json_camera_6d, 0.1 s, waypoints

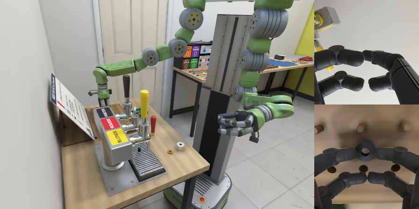R -346 31 1173, -5 89 45, -46 -42 78, 21, tips 18 -19 131, 18 17 130, -18 8 128, -18 -8 128. L 203 81 555, -91 28 -29, 33 10 -94, 0, tips 0 0 146, 18 -11 108, -18 -11 108, -18 11 108. Base. Camera 605, 4 -89 -45
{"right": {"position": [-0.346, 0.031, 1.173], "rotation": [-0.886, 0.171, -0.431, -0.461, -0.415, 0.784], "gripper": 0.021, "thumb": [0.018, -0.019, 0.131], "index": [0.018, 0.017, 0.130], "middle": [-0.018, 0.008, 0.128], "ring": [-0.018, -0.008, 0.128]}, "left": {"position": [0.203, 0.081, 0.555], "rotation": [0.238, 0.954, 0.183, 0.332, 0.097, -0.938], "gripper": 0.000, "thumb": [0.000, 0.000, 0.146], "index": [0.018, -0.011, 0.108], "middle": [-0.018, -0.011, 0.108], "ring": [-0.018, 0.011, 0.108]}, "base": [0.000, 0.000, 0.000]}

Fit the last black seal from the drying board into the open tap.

{"right": {"position": [-0.346, 0.028, 1.171], "rotation": [-0.886, 0.177, -0.429, -0.462, -0.412, 0.785], "gripper": 0.006, "thumb": [0.018, -0.014, 0.128], "index": [0.018, 0.010, 0.127], "middle": [-0.018, 0.010, 0.128], "ring": [-0.018, -0.007, 0.127]}, "left": {"position": [0.202, 0.081, 0.555], "rotation": [0.235, 0.954, 0.186, 0.330, 0.102, -0.939], "gripper": 0.000, "thumb": [0.000, -0.001, 0.146], "index": [0.018, -0.012, 0.110], "middle": [-0.018, -0.012, 0.108], "ring": [-0.018, 0.011, 0.109]}, "base": [0.000, 0.000, 0.000]}
